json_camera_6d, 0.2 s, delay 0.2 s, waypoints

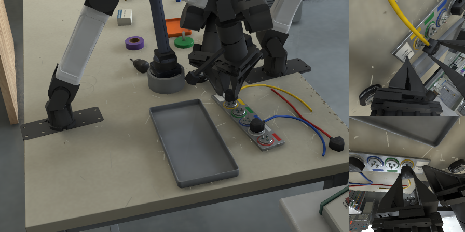R 137 -62 1277, 25 64 73, -71 -39 59, 29. L 120 -64 1343, -18 98 -2, -33 -8 -94, 0. Camera 747, -4 -82 -58
{"right": {"position": [0.137, -0.062, 1.277], "rotation": [-0.662, 0.661, -0.353, -0.706, -0.391, 0.590], "gripper": 0.029}, "left": {"position": [0.120, -0.064, 1.343], "rotation": [0.928, 0.166, -0.335, -0.326, -0.082, -0.942], "gripper": 0.000}}

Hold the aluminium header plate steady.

{"right": {"position": [0.137, -0.062, 1.278], "rotation": [-0.659, 0.666, -0.349, -0.706, -0.388, 0.593], "gripper": 0.024}, "left": {"position": [0.121, -0.064, 1.343], "rotation": [0.931, 0.165, -0.327, -0.320, -0.068, -0.945], "gripper": 0.000}}
